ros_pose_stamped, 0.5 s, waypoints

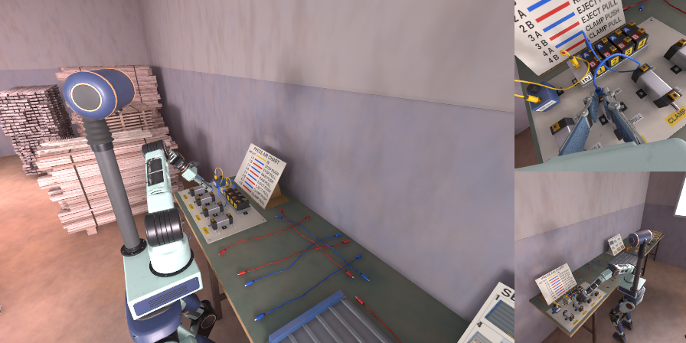R 359 565 99, 60 -23 -76, -35 -94 0, 12. Base. Camera -15 -695 818, 45 78 -43, 86 -50 -2
pose: {position: {x: 0.3591, y: 0.5646, z: 0.0990}, orientation: {x: 0.925, y: -0.165, z: 0.338, w: 0.062}}
gripper: {position: 0.0123}
base: {forward: 0.0000, left: 0.0000, turn_left: 0.000}

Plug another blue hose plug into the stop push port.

pose: {position: {x: 0.3585, y: 0.5643, z: 0.0861}, orientation: {x: 0.926, y: -0.164, z: 0.333, w: 0.063}}
gripper: {position: 0.0066}
base: {forward: -0.0002, left: -0.0006, turn_left: -0.001}
